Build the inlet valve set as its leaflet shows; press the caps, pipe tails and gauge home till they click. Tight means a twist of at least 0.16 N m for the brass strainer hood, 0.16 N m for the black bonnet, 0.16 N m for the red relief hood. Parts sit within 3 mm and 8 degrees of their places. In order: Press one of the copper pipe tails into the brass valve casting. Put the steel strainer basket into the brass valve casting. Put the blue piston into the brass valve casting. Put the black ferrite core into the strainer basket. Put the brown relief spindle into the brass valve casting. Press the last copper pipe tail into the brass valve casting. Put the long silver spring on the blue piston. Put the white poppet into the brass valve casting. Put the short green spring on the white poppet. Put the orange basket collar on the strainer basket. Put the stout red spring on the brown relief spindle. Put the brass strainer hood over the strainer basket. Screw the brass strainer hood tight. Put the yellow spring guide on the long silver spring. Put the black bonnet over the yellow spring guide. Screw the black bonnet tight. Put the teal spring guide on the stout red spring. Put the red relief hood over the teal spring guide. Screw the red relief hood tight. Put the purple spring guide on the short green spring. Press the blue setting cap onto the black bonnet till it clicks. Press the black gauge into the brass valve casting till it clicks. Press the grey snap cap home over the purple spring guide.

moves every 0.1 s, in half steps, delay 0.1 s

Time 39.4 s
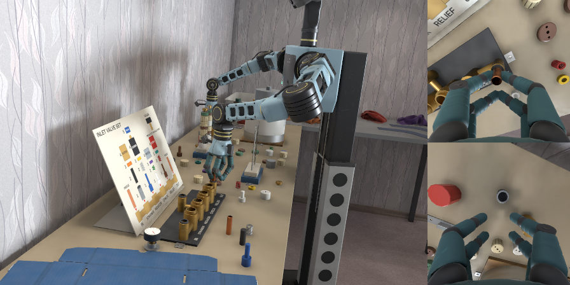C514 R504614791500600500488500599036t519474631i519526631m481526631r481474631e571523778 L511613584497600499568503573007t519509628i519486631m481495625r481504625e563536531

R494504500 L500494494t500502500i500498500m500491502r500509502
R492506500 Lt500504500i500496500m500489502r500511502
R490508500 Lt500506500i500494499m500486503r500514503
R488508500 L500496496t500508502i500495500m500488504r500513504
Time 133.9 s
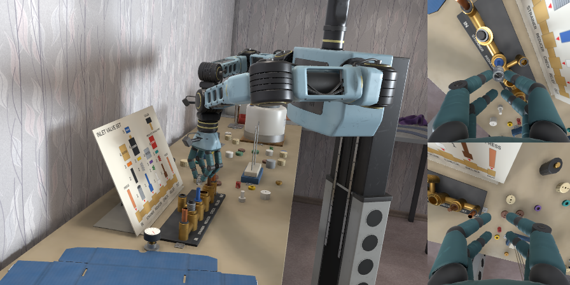C514 R498582609500600500489500599023t519480631i519520631m481520631r481480631e538520674 L498597540500600500427499569015t518515631i519484631m481491630r481512629e532519474

L500510500498500500500t500494498r500497499
L500510500t500495498i500508497m500501499r500499499
L502510500t500496499i500506498m500498501r500501501e498496506
L502508498t500497499i500505498m500497501r500503501e498498506
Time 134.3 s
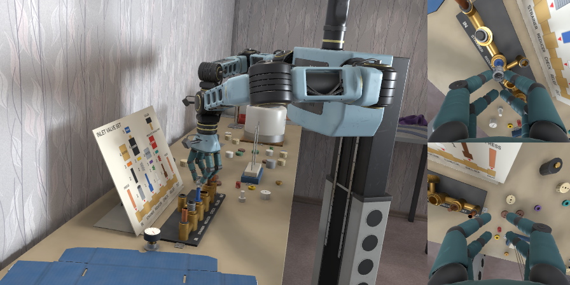C514 R498582609500600500489500599023t519480631i519520631m481520631r481480631e538520674 L498598540500600500427500569014t518515631i519484631m481492629r481510629e531520475

L502508498t500498499r500504501
L502508498i500504499m500497501r500503501
L502510498
L502512498t500495498i500508497m500502499r500497499
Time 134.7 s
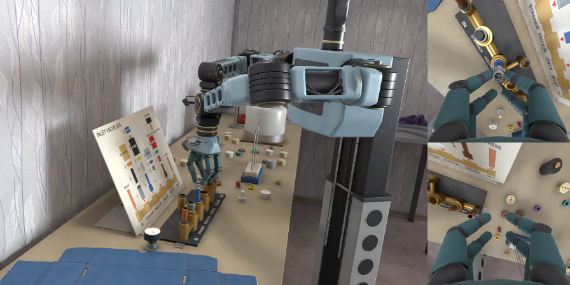C514 R498582609500600500489500599023t519480631i519520631m481520631r481480631e538520674 L498600540500600499427500569015t518515631i519484631m481489630r481513630e531520476

L502514498t500492497i500513495m500508497r500492497
L502514498t500491497i500514494m500509496r500491496
L504516498t500491497i500515494r500492497
L504516498i500514495r500496499
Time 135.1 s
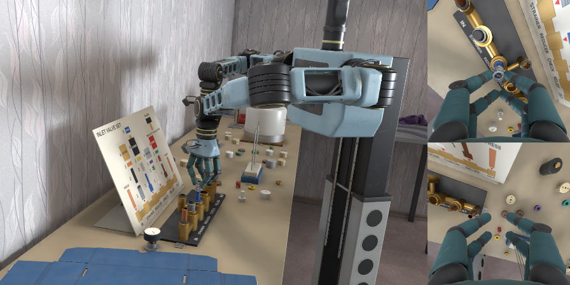C514 R498582609500600500489500599023t519480631i519520631m481520631r481480631e538520674 L498602540500600500427500569013t518514631i519485631m481495628r481508628e531521476

L504516498t500493498i500512496m500502499r500498500
L502514500i500511496m500501500r500499500
L502514500t500495498i500510496m500499500r500501500
L502514500t500496499i500508498m500498501r500502501
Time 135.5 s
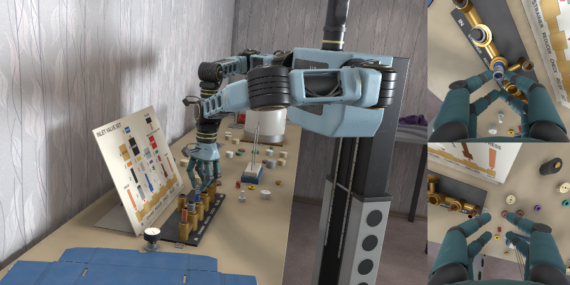C514 R498582609500600500489500599023t519480631i519520631m481520631r481480631e538520674 L498605540500600499427500569014t518515631i519485631m481494628r481508628e531523477

L502514498i500506498m500497501r500503501
L502514498t500497499m500497501r500504501
L502514498i500505498m500497501
L502512498t500497499m500497501r500503501
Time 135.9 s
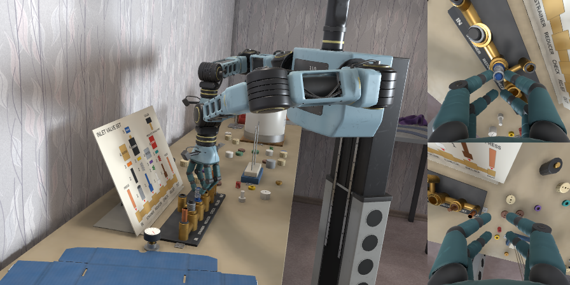C514 R498582609500600500489500599023t519480631i519520631m481520631r481480631e538520674 L498607540500600499427500569015t518515631i519484631m481491629r481512629e531524477

L502510498t500496499i500507498m500500501r500499500
Lt500493498i500510497m500504499r500496499
L502504498i500512496m500506498r500494498
Li500510496m500504498r500496498
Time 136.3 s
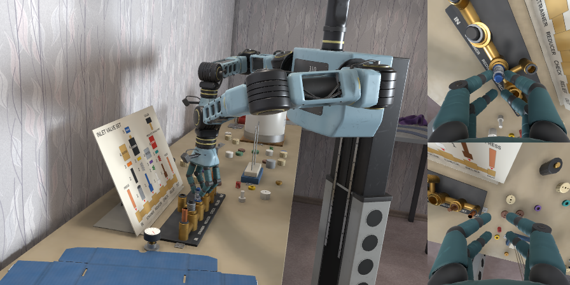C514 R498582609500600500489500599023t519480631i519520631m481520631r481480631e538520674 L498609540500600500427500569014t518515631i519485631m481493629r481510629e531525477

Lt500495499i500508497m500500499r500501500
Lt500496499i500507498m500497501r500503501
Lt500497499i500505498m500496501r500504501
Lm500496502
R498500512500514500500t500496500i500504499m500503500r500497500 Lt500499499i500502499m500499500r500501500
R490504536500540500500i500504499 Lt500499500i500501500m500502499r500498499
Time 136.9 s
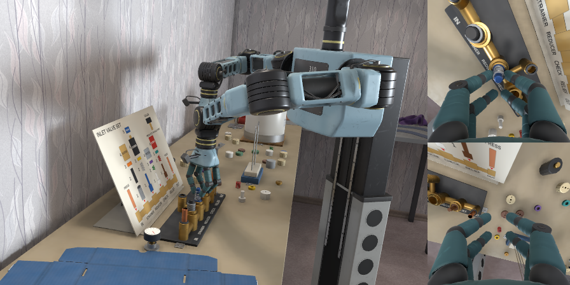C514 R498582609500600500489500599023t519480631i519520631m481520631r481480631e539520674 L498609540500600499427500569015t518515631i519484631m481490629r481512629e531525477

R482508562500568500500i500503500m500503500 Lt500502500i500498500m500500499r500500499
R476512582502590500500 L504498500t500504500i500496500m500498499r500503500
R473512594502602500500 L504486500t500509500i500491500m500490501r500509501
R473512600502608500500 L504464498i500493500m500488502r500510502
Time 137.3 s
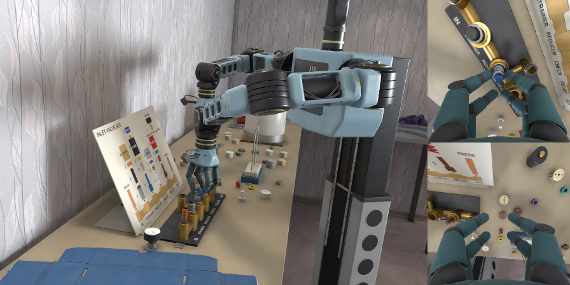C514 R495584618500600500524500597031t519476631i519523631m481523631r481477631e545517676 L498609540500600499427500569020t518518631i519482631m481490628r481513629e531525477

R475512602502608500500 L512438488500498500500t500505500i500496500m500489502r500508502
R479512600502608500500 L528416472500496500500t500501500r500506502
R484512588502596500500 L552428448500490500500m500496501
R490508570502578502500 L578464422500486498500m500497501
